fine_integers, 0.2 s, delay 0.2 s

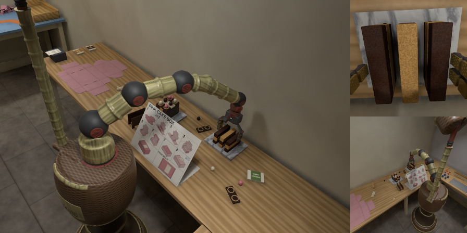R 697 -429 89, 0 0 -100, 24 97 0, 132. Base. Camera -511 -721 1222, 66 38 -65, 54 -84 7
69687,-42850,8851,-3789,-31146,-19,13200,0,0,0

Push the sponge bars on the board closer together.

69678,-42738,4684,-3784,-31153,-12,13200,-9,-18,-3
